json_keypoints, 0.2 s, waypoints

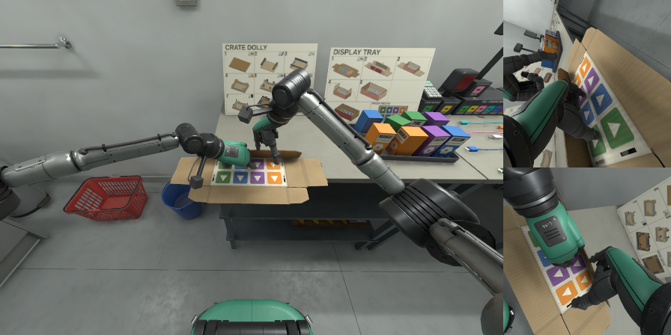R 540 -46 84, -18 -16 -97, 84 49 -24, 60, tips 16 -3 125, 14 100 125, 6 43 74, -10 40 66, -22 39 60. L 545 41 14, 45 -1 -89, 2 100 0, 55, tips 9 0 125, 11 -97 125, 6 -44 70, -10 -41 62, -22 -39 56. Base. Head 0 38. Camera 154 0 438, 68 0 -74, 0 -100 0
{"right": {"points": [562.2, -27.0, 200.7, 506.6, -65.7, 93.9, 573.6, -26.6, 74.7], "thumb": [15.8, -3.2, 124.7], "index": [14.4, 99.8, 125.5], "middle": [6.3, 43.5, 74.2], "ring": [-9.8, 40.0, 66.5], "little": [-21.6, 39.1, 59.8]}, "left": {"points": [490.7, 41.9, 120.6, 545.5, 78.3, 13.5, 544.0, 3.2, 13.5], "thumb": [9.0, -0.3, 124.8], "index": [11.4, -97.0, 125.4], "middle": [6.0, -43.6, 70.1], "ring": [-9.7, -40.7, 61.8], "little": [-21.6, -39.4, 56.1]}, "base": [0.0, 0.0, 0.000], "head": [0.001, 0.664]}

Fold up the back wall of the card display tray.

{"right": {"points": [496.6, -19.2, 195.2, 461.0, -69.2, 84.8, 516.8, -15.0, 70.6], "thumb": [15.7, -4.8, 124.5], "index": [16.1, 99.0, 126.0], "middle": [6.3, 43.5, 75.1], "ring": [-9.8, 40.0, 66.9], "little": [-21.4, 39.2, 59.9]}, "left": {"points": [512.0, 41.3, 115.2, 547.8, 82.0, 1.3, 546.8, 3.8, -0.1], "thumb": [14.8, 3.3, 124.8], "index": [15.2, -96.6, 125.7], "middle": [6.0, -43.6, 71.1], "ring": [-9.7, -40.8, 63.2], "little": [-21.0, -39.5, 57.2]}, "base": [0.0, 0.1, 0.000]}
